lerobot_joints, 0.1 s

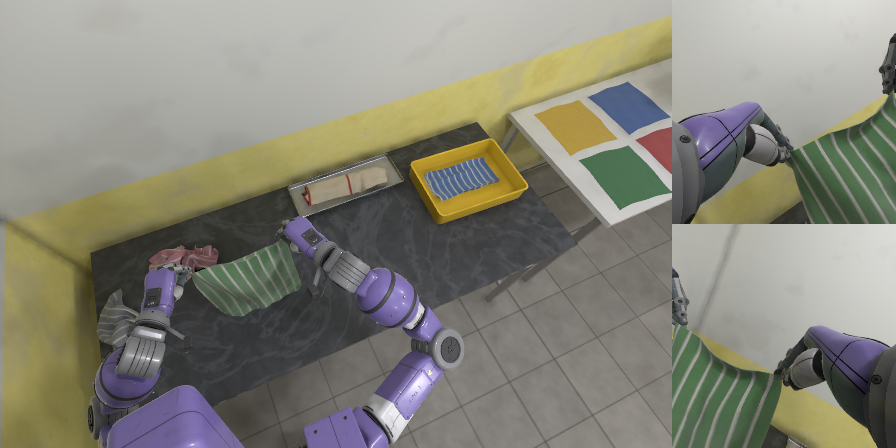R joints 79 70 -33 116 72 -49 33, 529 -230 494, 53 38 -76, 77 17 62, 0, tips 14 53 120, 22 52 126, 3 48 126, -12 47 122. L joints 81 18 -32 122 25 -91 43, 526 13 494, 56 -30 -77, -77 16 -62, 0, tips 14 -47 123, 22 -53 126, 4 -46 125, -12 -47 121. Torso joints 499. Base. Camera 93 -197 1308, 45 -19 -87, -38 -92 0
{"right_j1.pos": 79.3, "right_j2.pos": 70.0, "right_j3.pos": -32.6, "right_j4.pos": 116.3, "right_j5.pos": 71.6, "right_j6.pos": -49.4, "right_j7.pos": 33.5, "right_grip.pos": 0, "right_thumb_x.pos": 13.6, "right_thumb_y.pos": 53.4, "right_thumb_z.pos": 120.5, "right_index_x.pos": 22.5, "right_index_y.pos": 51.9, "right_index_z.pos": 126.0, "right_middle_x.pos": 3.1, "right_middle_y.pos": 47.6, "right_middle_z.pos": 125.5, "right_ring_x.pos": -12.1, "right_ring_y.pos": 47.1, "right_ring_z.pos": 121.9, "left_j1.pos": 81.4, "left_j2.pos": 17.9, "left_j3.pos": -32.4, "left_j4.pos": 122.1, "left_j5.pos": 25.1, "left_j6.pos": -91.5, "left_j7.pos": 42.9, "left_grip.pos": 0, "left_thumb_x.pos": 14.3, "left_thumb_y.pos": -47.2, "left_thumb_z.pos": 123.2, "left_index_x.pos": 21.7, "left_index_y.pos": -53.0, "left_index_z.pos": 126.3, "left_middle_x.pos": 4.3, "left_middle_y.pos": -45.6, "left_middle_z.pos": 125.0, "left_ring_x.pos": -12.4, "left_ring_y.pos": -47.3, "left_ring_z.pos": 121.2, "t1.pos": 499.2, "forward.pos": 0.0, "left.pos": 0.0, "turn_left.pos": 0.0}

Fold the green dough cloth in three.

{"right_j1.pos": 79.2, "right_j2.pos": 70.1, "right_j3.pos": -32.6, "right_j4.pos": 116.1, "right_j5.pos": 71.8, "right_j6.pos": -49.2, "right_j7.pos": 33.2, "right_grip.pos": 0, "right_thumb_x.pos": 20.1, "right_thumb_y.pos": 79.0, "right_thumb_z.pos": 103.8, "right_index_x.pos": 19.0, "right_index_y.pos": 29.0, "right_index_z.pos": 114.4, "right_middle_x.pos": 5.4, "right_middle_y.pos": 35.2, "right_middle_z.pos": 118.2, "right_ring_x.pos": -12.1, "right_ring_y.pos": 47.0, "right_ring_z.pos": 121.9, "left_j1.pos": 81.5, "left_j2.pos": 17.7, "left_j3.pos": -32.6, "left_j4.pos": 121.9, "left_j5.pos": 24.9, "left_j6.pos": -91.5, "left_j7.pos": 42.9, "left_grip.pos": 0, "left_thumb_x.pos": 19.8, "left_thumb_y.pos": -80.5, "left_thumb_z.pos": 103.0, "left_index_x.pos": 18.9, "left_index_y.pos": -28.7, "left_index_z.pos": 114.2, "left_middle_x.pos": 5.2, "left_middle_y.pos": -35.4, "left_middle_z.pos": 119.0, "left_ring_x.pos": -12.4, "left_ring_y.pos": -48.1, "left_ring_z.pos": 121.1, "t1.pos": 499.2, "forward.pos": 1.5, "left.pos": -15.2, "turn_left.pos": 0.0}
